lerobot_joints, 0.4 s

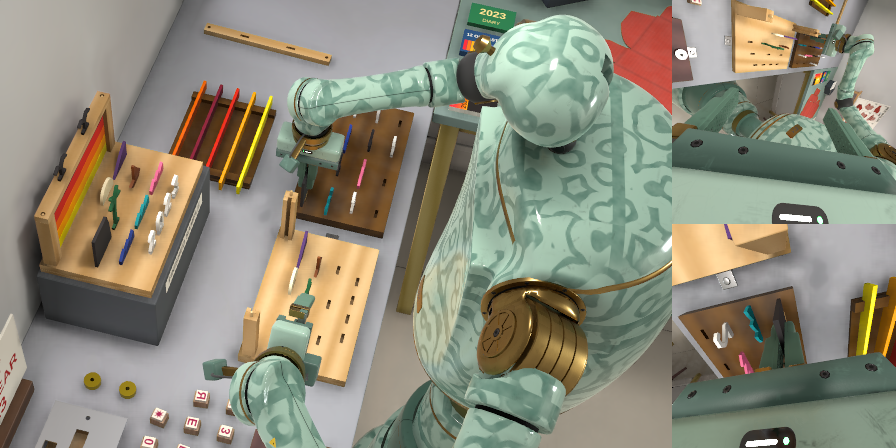R joints 7 41 -21 100 74 -108 -28, 356 -347 51, 0 0 -100, 100 -9 0, 4. L joints 32 62 -40 128 125 -75 60, 314 140 298, -9 -77 -64, -7 -63 77, 110. Torso joints 466. Base. Camera 269 944 1628, 1 -61 -80, -99 -13 9
{"right_j1.pos": 7.4, "right_j2.pos": 41.0, "right_j3.pos": -21.0, "right_j4.pos": 99.8, "right_j5.pos": 74.3, "right_j6.pos": -107.7, "right_j7.pos": -28.1, "right_grip.pos": 4, "left_j1.pos": 32.1, "left_j2.pos": 62.2, "left_j3.pos": -40.1, "left_j4.pos": 127.8, "left_j5.pos": 124.8, "left_j6.pos": -75.1, "left_j7.pos": 60.5, "left_grip.pos": 100, "t1.pos": 466.3, "forward.pos": 0.0, "left.pos": 0.0, "turn_left.pos": 0.0}

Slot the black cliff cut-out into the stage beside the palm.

{"right_j1.pos": 17.5, "right_j2.pos": 34.7, "right_j3.pos": -24.9, "right_j4.pos": 95.8, "right_j5.pos": 76.6, "right_j6.pos": -116.5, "right_j7.pos": -22.0, "right_grip.pos": 0, "left_j1.pos": 32.0, "left_j2.pos": 62.2, "left_j3.pos": -40.1, "left_j4.pos": 127.6, "left_j5.pos": 124.8, "left_j6.pos": -75.1, "left_j7.pos": 60.3, "left_grip.pos": 100, "t1.pos": 467.0, "forward.pos": -0.1, "left.pos": 0.0, "turn_left.pos": 0.0}
